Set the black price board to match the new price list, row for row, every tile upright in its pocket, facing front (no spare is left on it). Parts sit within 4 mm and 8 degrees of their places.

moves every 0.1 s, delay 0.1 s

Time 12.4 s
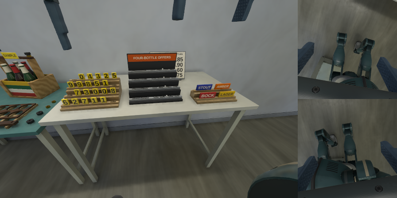C533 R530495305500600499597500525110e588476275 L446507306500600500597500526110e415475241 E485533

hold
R500498500 L500498500
R500494500e500494500 L500494500e500494500
R500488500e501487500 L500488500e500487500
R500483500e501481500 L500483500e499481500
R500478500e500479500 L500478500e500479500
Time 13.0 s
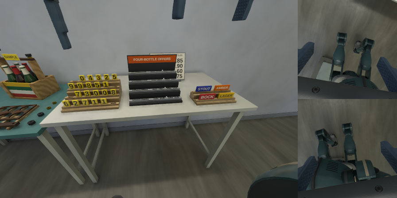C533 R530495305500600499597500525110e588477275 L446507306500600500597500526110e416475241 E485533

R500473500e498477500 L500473500e502478501
R500474500e497477500 L500474500e502478501
R500477500e499478500 L500477500e500479500
R500479500e500479500 L500479500e500479500
R500479500e500479500 L500479500e500479500
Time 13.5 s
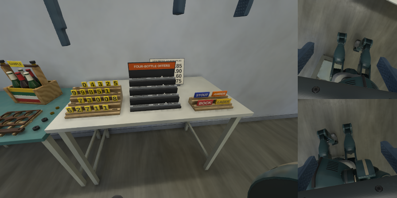C533 R530494305500600499597500525110e587477275 L446505306500600500597500526110e416475242 E485533

R500480500e501479500 L500480500e500479500
R500480500e500479500 L500480500e500479500
R500479500e500479500 L500479500e500479500
R500479500e500479500 L500479500e500479500
R500479500e500479500 L500479500e500479500
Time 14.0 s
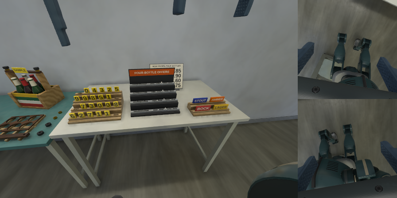C533 R530494305500600499597500525110e587477275 L446505306500600500597500526110e416475242 E485533

R500480500e500480500 L500480500e500479500
R500480500e500480500 L500480500e500480500
R500480500e501479500 L500480500e499479500
R500479500e500479500 L500479500e500479500
R500480500e501480500 L500480500e500479500
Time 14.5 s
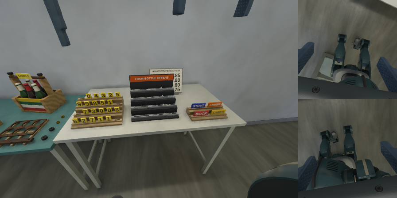C533 R530494305500600499597500525110e587477275 L446505306500600500597500526110e416476242 E485533

R500484500e502481500 L500484500e498480499
R500490500e503485500 L500490500e498484499
hold
hold
hold
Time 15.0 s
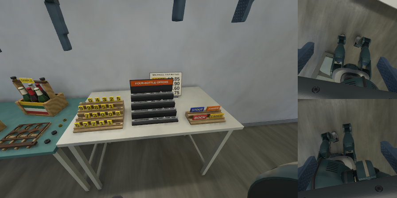C533 R530496305500600499597500525110e588476275 L446507306500600500597500526110e415474241 E485533

hold
hold
B503499499
B509495497
B519489495
B529483492
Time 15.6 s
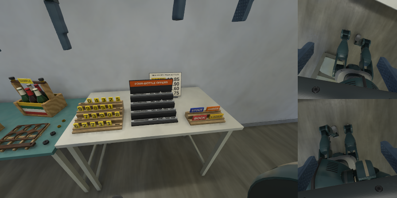C533 R530495305500600499597500525110e588476274 L446507306500600501597500526110e415475241 E485533

B538479490
B545475488
B551471487
B556468485
B559466484
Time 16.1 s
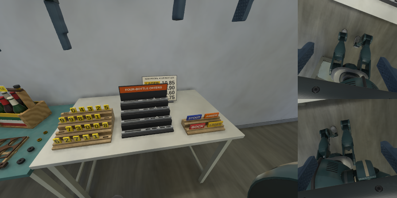C533 R530495305500600499597500525110e587476272 L446507306500600500597500526110e415474238 E485533

B560466483
B559467484
B558467484
B554469485
B549472486
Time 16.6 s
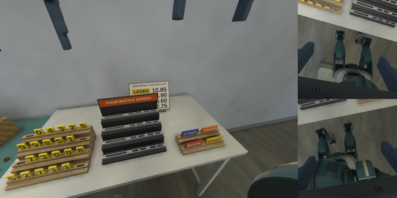C533 R530495305500600499597500525110e587476272 L446507306500600500597500526110e415474237 E485533

B542477489
B534481491
B525486493
B516491495
B507496498
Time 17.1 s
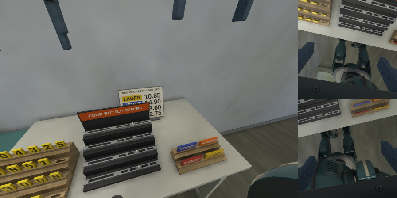C533 R530496305500600499597500525110e588476273 L446507306500600500597500526110e415474240 E485533

hold
hold
hold
hold
hold
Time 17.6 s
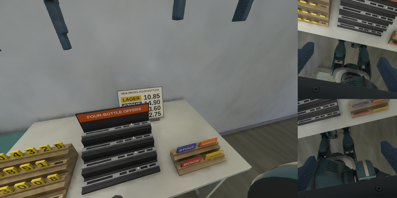C533 R530495305500600499597500525110e588476275 L446507306500600500597500526110e416474241 E485533

hold
hold
E508508
E528529
E551551
E560561
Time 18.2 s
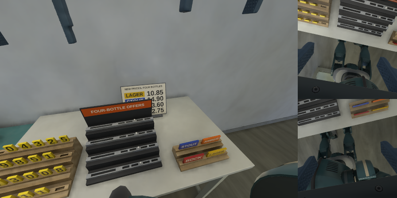C536 R534494304500600499598500519110e591474270 L450506310500600500598500520110e416473247 E489536

E548548
hold
hold
hold
hold
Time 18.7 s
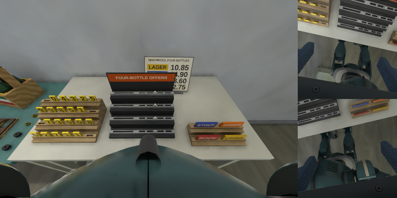C547 R549490299500600499600500500110e597470255 L468501321500600500600500501110e422469266 E500548

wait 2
R508510502500505500460e511508504 L494511498500495500460e487506502
R516521504500510500460e521514504 L488522496500490500460e474513505
R524531506500515500460e529521504 L482533495500485500460e466518503
R529537508500518500460e533525502 L479539494500482500460e464520501
R531539508500519500460e532527499 L478541493500481500460e464523501
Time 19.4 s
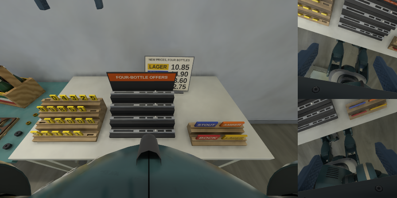C548 R555498300500600499599500487088e605475256 L463510320500600500599500514091e413473267 E500548

R532540508500519500460e532531500 L477541493500481500460e466524500
R532540507500520500460 L477542493500480500460e468526499
R532540508500520500461e528533499 L477542493500481500460e470526497
R532540508501520500500e526536499 L477542493500481500467e471529498
R532541508501519500500e524535496 L477542493500480500500e472530496
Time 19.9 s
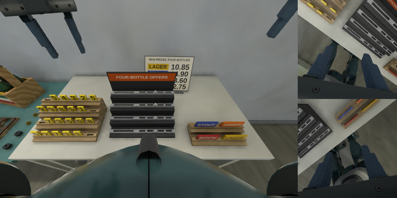C548 R571519304500600499588500453043e621491256 L452532316500600500588500547046e396486267 E500548

R532541508500519500500 L477542494500480500500e476527493
R531540508500519500500e518534494 L477541493500481500500e477528492
R532540507500519500500e517536494 L477541493500481500500e477532492
R531541507500520500500e514533491 L478542494500481500500e479532491
R528543507500520499500 L477542494500481500500e481535490
